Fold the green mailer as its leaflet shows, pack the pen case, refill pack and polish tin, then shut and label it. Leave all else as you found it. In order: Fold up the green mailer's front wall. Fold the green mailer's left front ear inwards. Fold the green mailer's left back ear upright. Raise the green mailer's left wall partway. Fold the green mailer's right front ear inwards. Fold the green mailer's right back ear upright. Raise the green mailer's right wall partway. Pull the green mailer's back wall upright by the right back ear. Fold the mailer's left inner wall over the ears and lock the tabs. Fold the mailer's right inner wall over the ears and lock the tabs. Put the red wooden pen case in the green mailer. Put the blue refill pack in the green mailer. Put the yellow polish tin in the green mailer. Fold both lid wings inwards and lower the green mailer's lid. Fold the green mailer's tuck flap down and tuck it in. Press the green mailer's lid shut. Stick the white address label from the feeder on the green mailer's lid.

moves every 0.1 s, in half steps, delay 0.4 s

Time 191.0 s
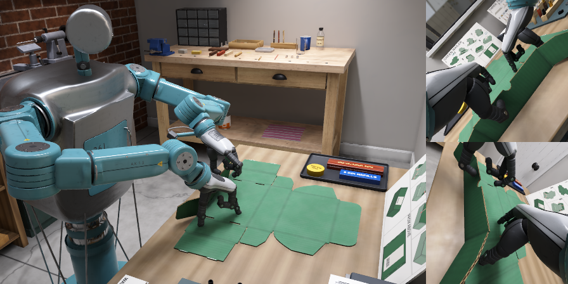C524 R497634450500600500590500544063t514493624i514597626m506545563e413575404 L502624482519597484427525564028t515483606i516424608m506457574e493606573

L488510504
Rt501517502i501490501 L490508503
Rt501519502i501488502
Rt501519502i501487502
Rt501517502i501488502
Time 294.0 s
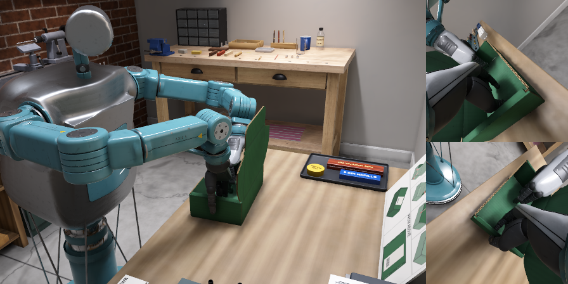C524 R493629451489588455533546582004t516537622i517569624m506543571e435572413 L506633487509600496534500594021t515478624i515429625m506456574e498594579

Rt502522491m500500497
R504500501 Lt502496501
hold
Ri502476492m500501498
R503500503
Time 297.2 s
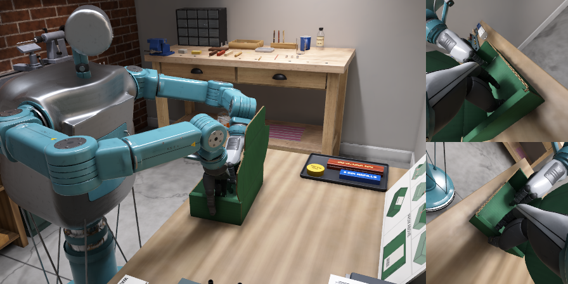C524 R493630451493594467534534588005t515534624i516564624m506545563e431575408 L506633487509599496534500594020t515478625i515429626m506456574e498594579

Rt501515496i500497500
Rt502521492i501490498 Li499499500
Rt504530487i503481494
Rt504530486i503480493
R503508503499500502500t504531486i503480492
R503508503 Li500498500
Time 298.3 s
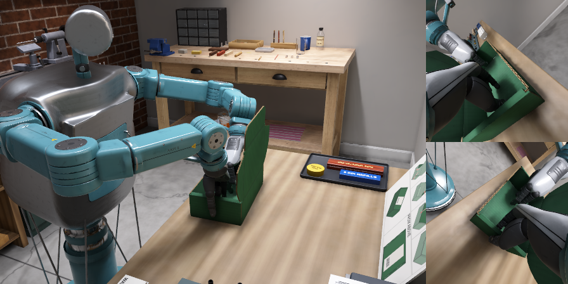C524 R493630451493594466534534588001t515537624i516561623m506545563e431575408 L506633487509600497534500594020t515478625i515429626m506456574e498594579

R503502499
R501500498t504529486
R501500496 Lt502496500i500499500
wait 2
R501500496 Lt502497500
R502498494
R500498494
R501498492
R501498492 Lt502498500
R501498492 Li500501500
hold
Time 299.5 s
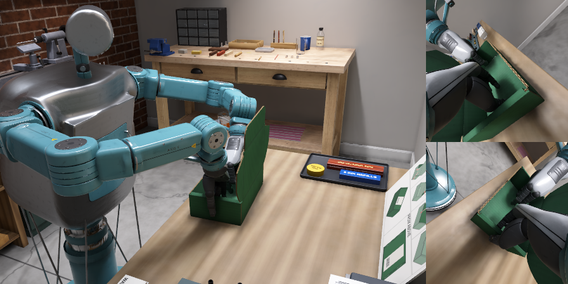C524 R493630450493594466533534588000t515539623i515562624m506547563e431575408 L506633487509600497534500594020t515477624i515428625m506456574e498594579

Lt503501501i500502500
Lt503503501
Lt503504501
Rt503524489i503482493 Lt503505501
Rt503519492i503487496 L502534507i500502500
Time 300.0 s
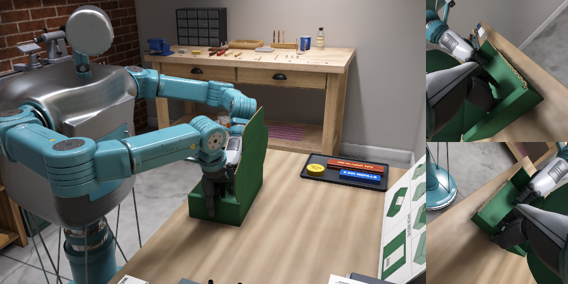C524 R492630449492594466533535588000t516539623i515562624m506547563e430575407 L506633486509599496535501594017t514474624i515427625m506456574e498594579

R505500498t503516494i502490497 Lt503506501i500503500
R503496499503502499500t502514495i501492498 Lt504507501
R503492499505502498500t501512496i500494498 Li501503500
R503486499512500496500t501511496i500495498 Lt504508502
R501484496517500494500
R500484494524500492500t501511496i501496499 Lt504508502
R500488496530498490500t501512496i501495499e467516470 Lt504509502
R501492496532498489500t501510497e466520472 Lt504510502
R501494496532500489500t501509497
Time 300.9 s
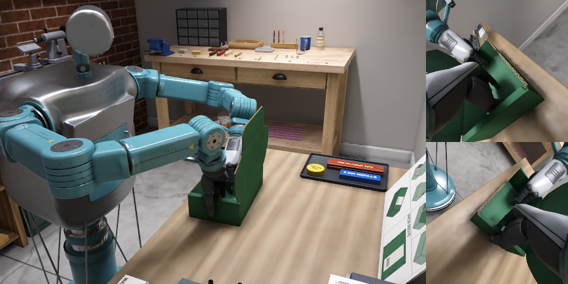C524 R492629450494595469534531589002t516538624i515564624m506547564e429575406 L506633486509599495535502594018t515475623i515429625m506456574e498594579

R501498496528500489500 Lt504511502
R503502499523498492500 Lt505512502
R503502499t500509497
Lt505513502
hold
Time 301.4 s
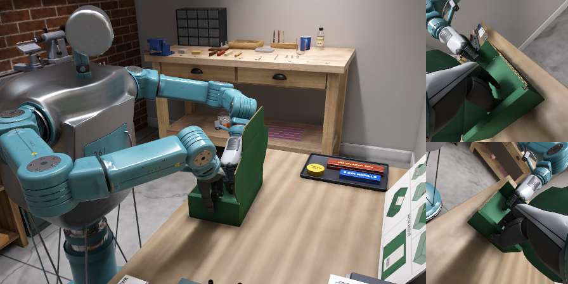C524 R492627449503600494535504594000t516540623i516564624m506545563e421581399 L506633486509599495535501594017t515475624i515429626m506456574e498594579

Lt505514502
Rt500512495i501492498
R503502503t502521491i503483495m500499501 Lt505515502
R503504503t503527487i504476491
Rt503527486 Lt505516502
R503504503t503528486i503477491 Li500501499
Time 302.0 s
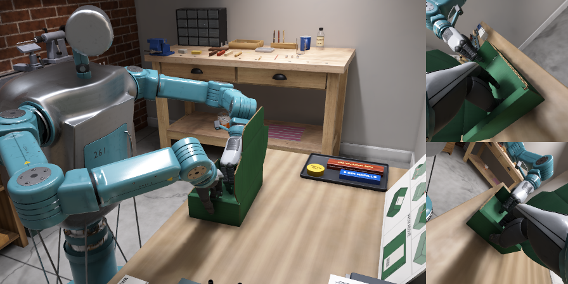C524 R492627449507600504534493594000t516540623i516564624m506545563e418584397 L506633486509599495535501594018t515475624i515429626m506456574e498594579

R503506503 Lt506517502
R503508503502500501500m500500499
R503512503 Lt506518502i500499501
R504514501 Li500498501
R504516501 Lt506518502
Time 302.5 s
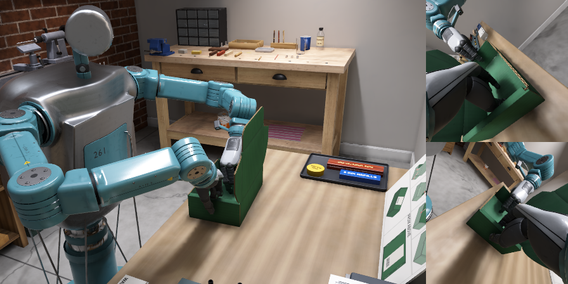C524 R492627449507600504534493594000t516541623i516561624m506545563e418584397 L506633486509599496535501594017t515475624i516430625m506456574e498594579

R503520503
Lt507519502
Lt507518501
hold
hold
R504522501
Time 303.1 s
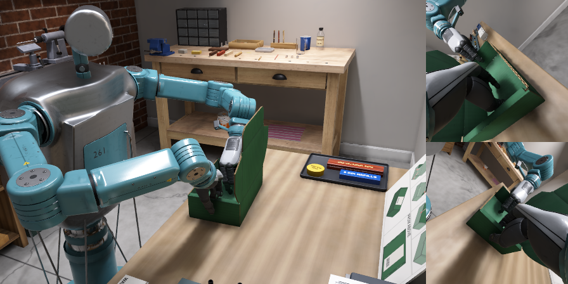C524 R492627449508600505534492594000t516541623i516560624m506545562e417585397 L506633486509599496535501594020t514477625i516429626m506456574e498594578

R504526501
R504528501
R504530501t503527486i504477489
R504534501
R502536501
R502536501 Lt508517500
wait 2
Lt508515501
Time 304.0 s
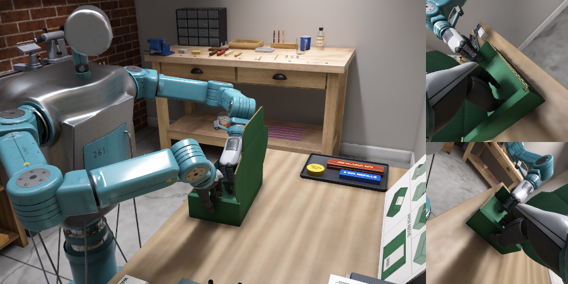C524 R492627449509599505534492594000t517541623i518560624m506546562e417585397 L506633486510599496535501594020t514478625i516429626m506456574e498594578

Rt502525488i501481491 Lt507512501i499500500
R502538501t501521491i500484493
R502540501t501519493i501487495 Lt505508501
Rt501517494i502489496 Lt504507501
R503542499t500515495i501491497 Lt503505501
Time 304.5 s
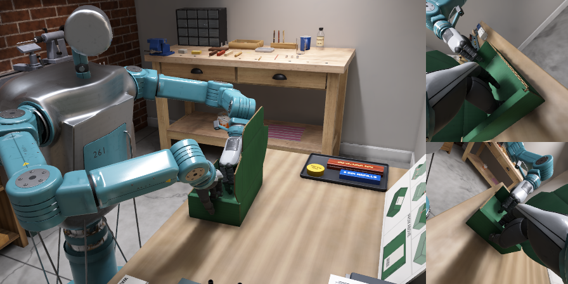C524 R492627449510599505534492594000t517541623i518559624m506546561e417585397 L506633486510599496535500594025t517482624i515429625m506456574e498594578

Rt500515495i500492497 Lt502504501
R501542498t500514495i501493498 Lt502503501
Ri501494498 Lt501502501
R501542498t500514495 Lt501501501i501501500
Lt501500501
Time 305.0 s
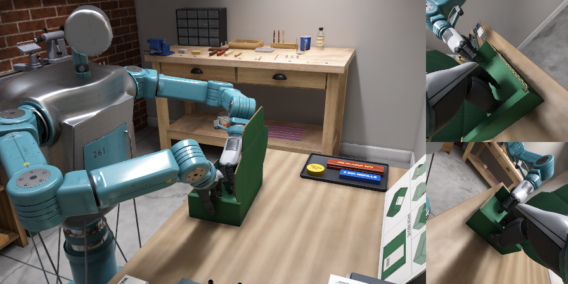C524 R492627449509599505534492594000t516539624i516559624m506546560e417585397 L506633486509600497535500594026t518483625i515428625m506456574e498594578

Rt500513495i501495498
Lt500499500
Lt499499500i500502500
Rt500513496 Lt499498500
hold
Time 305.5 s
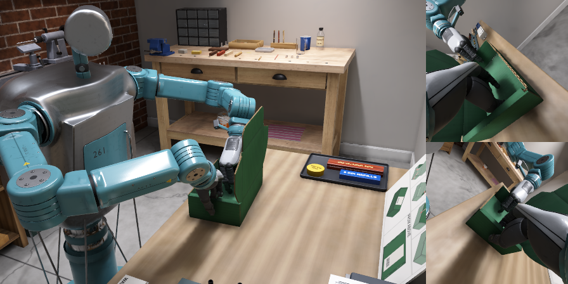C524 R492627449509599505534492594000t516539624i516559623m506546560e417585397 L506633486509600497535499594024t517481625i515428626m506456574e498593578

Ri500497499 Lt499497499i500501499
Rt500511497i500498500 Lt498496499
R501542496i500499500 Lt498495499
R501544496t500510497i500499500 Lt498494499
Rt500510497 Lt498493499
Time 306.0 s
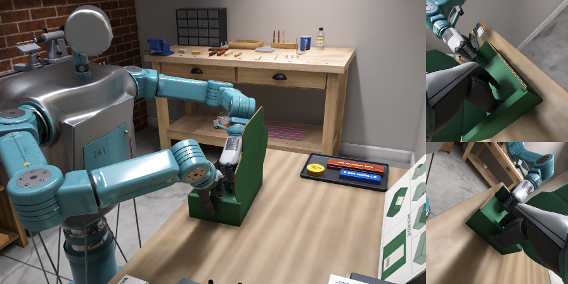C524 R492628449510599505534492594000t516538624i517558623m506546560e417585397 L505633486509600497534499594024t517481625i515429626m506456574e498594578

Rt500510497i500499500
Rt500509497i500501500 Lt498492499i500501501
Lt498491499
hold
R500540496 Lt498492499
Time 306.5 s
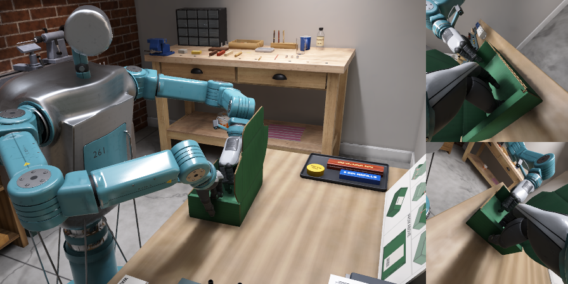C524 R492628449510599505534492594000t516538625i516559624m506546560e418586397 L505633486509600498534499594024t516482625i515429625m506456574e498593578

hold
Lt500496499
Lt501498500
Lt502500500
Lt502501500i500500501
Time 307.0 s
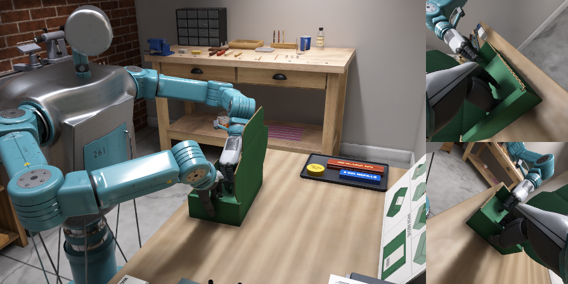C524 R492628449510599505534492594001t516537624i516560624m506546560e418586397 L505633486509600496535501594017t513475624i515429625m506456574e498594579

Lt503501500i500500501
Lt503502501i500499500
hold
Lt504503501
R501534496t500508497m500500502 Lt504504501
R503516499499500502500t499501499i499504501m500498504 Lt504505501
R506504502497500501500t499490500i499509502m500496508 Lt504506501
R507498509491500507500t499486500i499511501m500498509 Lt505506502
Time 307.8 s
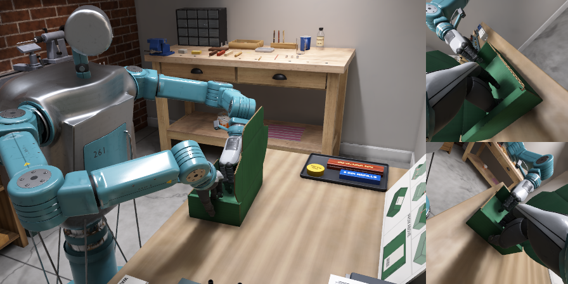C524 R492628449510599505534492594001t516537624i516560624m506546560e418586397 L505633486509599495535502594016t513474623i515429625m506456574e498594579

R508496514484502513500t499485500i499508501m500500508e528470517 Lt504507502
R508494514480502512500t500492500i500504500m500500506 Lt504507502i499498500
R507492509479502509500m500500503 Lt504508502
R506494507483502506500m500500502 Lt504509502
R507498505488500504500m500501502 Lt504510502
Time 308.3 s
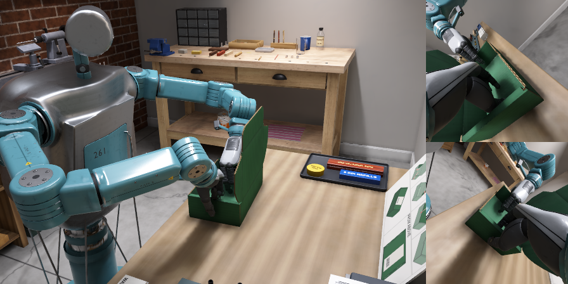C524 R493627450508600502534496594010t515530624i515568625m506543567e419584398 L506633486509599495535501594017t515474623i516429625m506456574e498594579

R504502501495500502500t500501500 Lt504511502
Li499500501
Lt503512502
Lt503513502
Lt504513502
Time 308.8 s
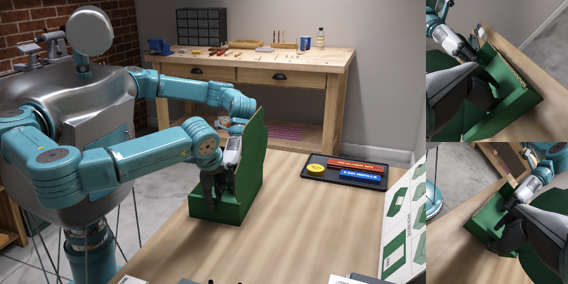C524 R493625452501599486535513593021t515522624i515572625m506543573e425577403 L506633486509599496535501594016t515473624i515428625m506456574e498594579

R504504500 Lt504514502
R506506500 Li500498500
Lt504515502
R504506500
Lt503516502i500498500
hold
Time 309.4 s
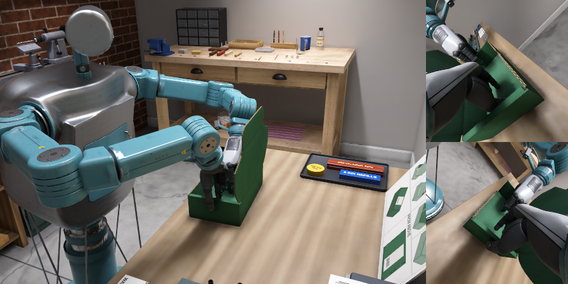C524 R493625452500599485535514592020t515523624i515572625m506544574e425577403 L506633486509599495535501594017t515475624i515430626m506456574e498594579

Lt503517502
R503478499 L502528507
R503446499 L502520505t503517502
R495430492501500496500 L500508504499500502500t503517502
R484434481506498490500e466472476 L500496504498500499500i500501500
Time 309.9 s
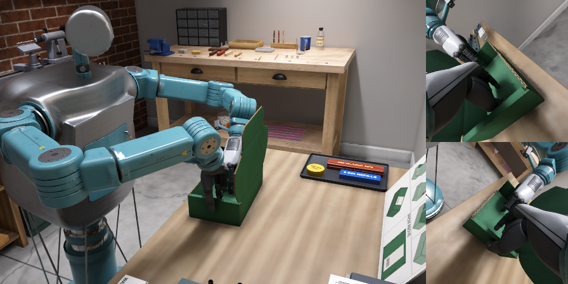C524 R494625452500599485535514593020t515523624i515572625m506544574e426577403 L506633486509599496535501594018t516475624i515428626m506456574e498594579

R471442465511498483500 L499462502t502511500
R462450455513498477500 L499418497t499499499
R468470466509498482500 L499396504498500499500t497489499
R486490486 L501396515499500497500t497488499
L504418545497500490500t498491499
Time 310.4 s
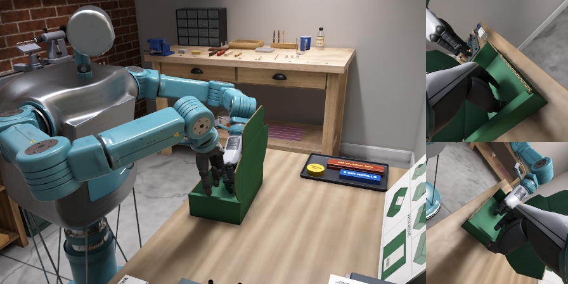C524 R492611449506599488535509593020t515523624i515572625m506544574e423572401 L506632486509600496535500594033t518490626i515428626m506456574e498593579

L504446577496500483500e490470575
R500502500 L502472567497500486500
L499490530t500499500
L501500503501500498500
hold
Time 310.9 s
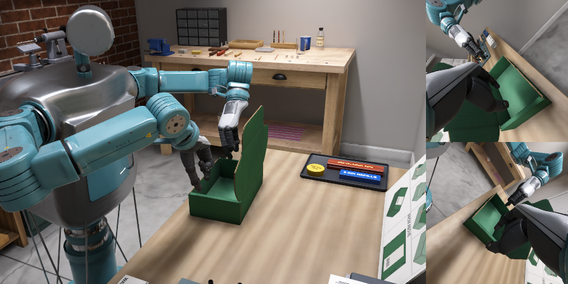C524 R487605444516598494535500594020t515523624i515572625m506544574e411572393 L506607493515599494535501594022t515479625i515428626m506456574e499583581

hold
L500502500
hold
R498500499
hold
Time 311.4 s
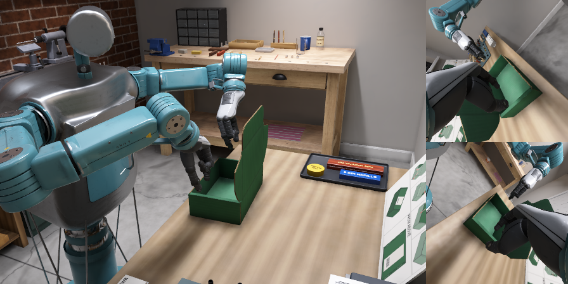C524 R487605444516599494535501594020t515523624i515572625m506544574e411573393 L507604499520598493535500594021t515478625i515428626m506456574e498580590

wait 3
Lt500505501i500493501m500500506
Lt500516502i500481502m499493526
Lt500527500i502476500m497469545
Lt500528497i505478498m498444542
Li504484497m500450524
Li504490498m500469506
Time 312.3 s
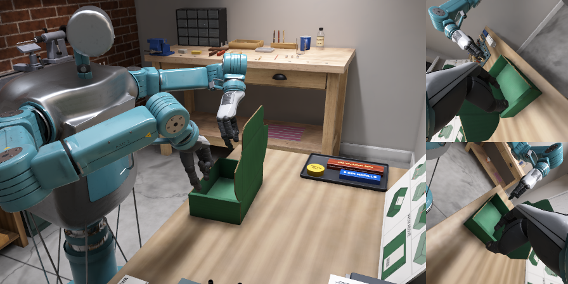C524 R487605444516599493535501594020t515523624i515572625m506544574e411572393 L507605499520598493535500594022t515479625i515427626m506456576e498581590

Lm500485500
hold
hold
Rt500499500i500501501m500500501
Rt500492502i500510502m499501512
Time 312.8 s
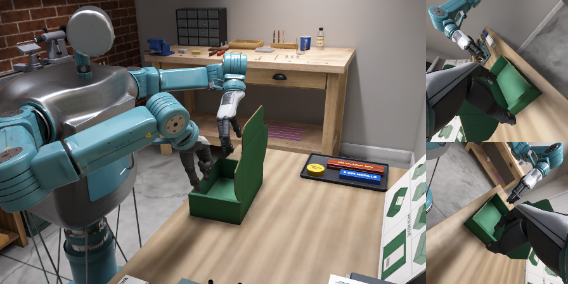C524 R487605444516599493535501594020t515523624i515572625m506544574e411572393 L507605499520598493535500594096t515510623i520395625m505401626e498581590

Rt500480502i501520502m498509532
Rt500471500i504528499m497537547
Rt500474497i502522497m498559537
Ri505514497m500552518
hold
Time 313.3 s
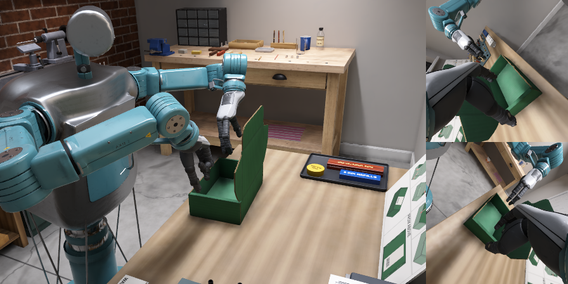C524 R487605444516599493535501594028t515518625i515578627m506543581e411572393 L507605499520598493535500594096t515512623i521395625m504394626e498581590

Rm501511499
hold
hold
hold
hold
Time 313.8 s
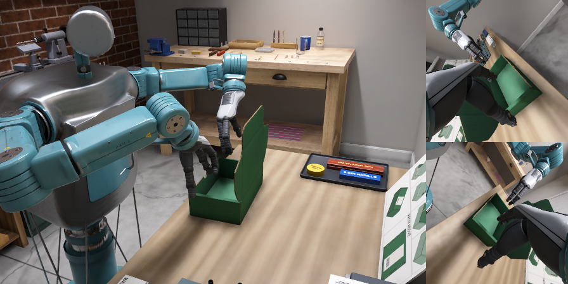C524 R487605444516599493535501594096t515489623i521605625m504604626e411572393 L507605499520598493535500594096t515512623i521395625m504394626e498581590

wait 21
R471478480500500496500t500502501i500496501m500496500 L518502548498502495500t500491502i500504501m500503500
R443456459497498490500t500508501i500491501m500490500 L535504597494502487500t500485502i500509501m500509500
R432446450495498490500t500511501i500489500m500487500 L542502617493502484500t500484501i500511500m500511499
R433448450495498490500t500513501i500492499m500487500e425486477 L548502609495502485500t500488500i500508499m500511500
R437450447497496490500i500492499m500488500e424488481 L573504578497502486500t500490500i500508499m500512500
R434448449497496490500i500495500m500495500e426490486 L598502547497502486500t500494500i500510500m500512500
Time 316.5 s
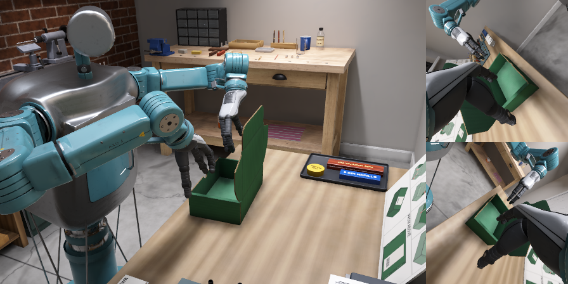C524 R483602441518598493535500594096t515489623i521601626m504604625e409572392 L510605506522597491535500594095t515507624i521399626m504396626e497581594

R434450449495498490500t500503498i500495500m500496500 L613502514496500488500t500493500i500503500m500501500
R439454453497498492500t500497499 L616502489495500490500t501484499i500508500m500502500
R462472470498498495500t500509501i500490500m500494500 L611508464497500490500t500501500i500501500e541498424
R489490489t500503500i500499500m500499500 L603514444499500491500t501494499i500507499m500507499e541494406
Rt500507500i500496500m500498500 L583524419t500508500i500499500m500504500e538496392
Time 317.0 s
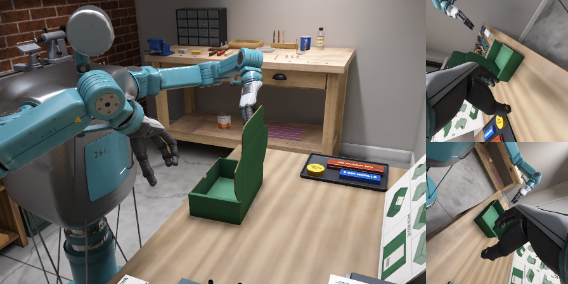C524 R465587427529595490532500595069t515504625i521588625m504588625e388569386 L530605527535593486537500593060t515490625i521415625m504414625e488583612

Rt501515498i500493499m500496499 L558528407t500505500i500499500
Rt500499499i500503500m500501500 L530518434
L508506473
hold
R499500502
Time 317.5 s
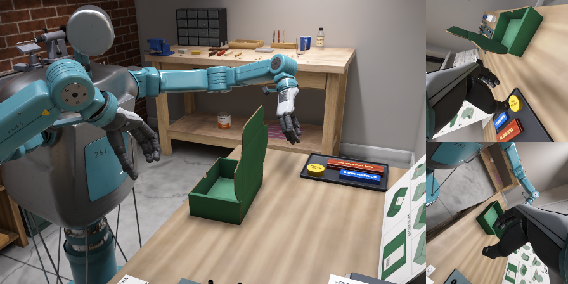C524 R459582422532594489531500595058t515510625i521582625m505584625e379569385 L556610513540590483538500593051t515485624i521419625m504418625e497583590

hold
hold
hold
R499498497 L501498498
hold
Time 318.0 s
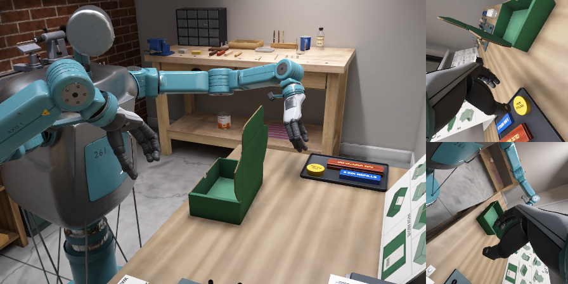C524 R458582422532594489531500595061t515509624i521585625m505585625e379569385 L558611507541590484538500593056t515488624i521418625m504418625e499583581

hold
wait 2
B507505499
B518514497
B529523495
B538529493
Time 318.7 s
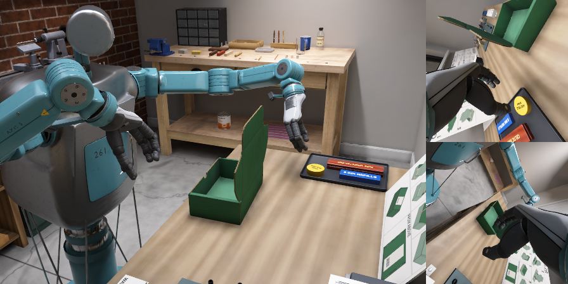C524 R458582422532594489531500595062t515508624i521585625m505585625e379569385 L558611507541590484537500593056t515488624i521418625m504418625e499583581

B543533492
B543533492
B539530493
B532525494
B523518496
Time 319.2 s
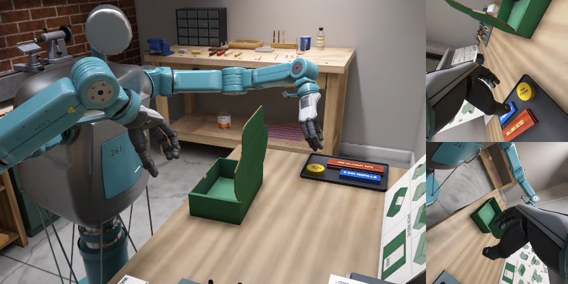C524 R471582424532594489533500594062t515508624i521585625m505585625e391569389 L572611508541590483539500592056t515488624i521418625m504418625e514583583

B511508498
hold
hold
hold
hold
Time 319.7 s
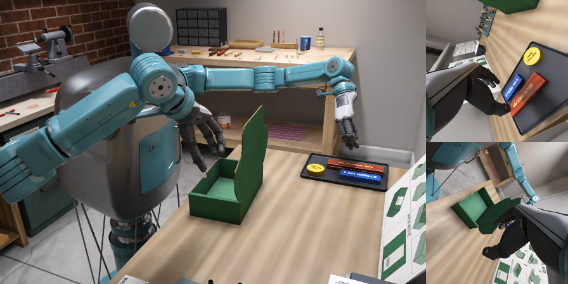C524 R493582428532594488535500594062t515508624i521585625m505585625e412569395 L597611509540590482541500591056t515488624i521418625m504418625e540583585

hold
hold
hold
hold
L505520504501500503500
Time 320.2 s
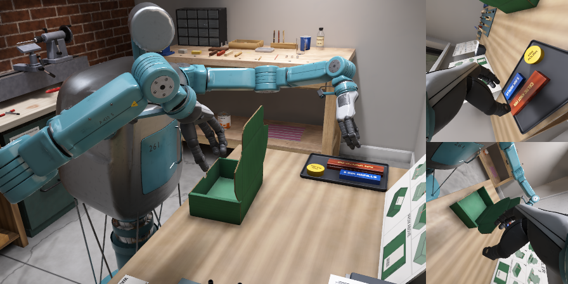C524 R493582428532594488535500594062t515508624i521585625m505585625e412569395 L597611509540590482541500591056t515488624i521418625m504418625e541583585

L508540507502498505500
L510550508503498508500
L510548508503498508500
L506548507502498505500
L505544504501498503500
L503536503
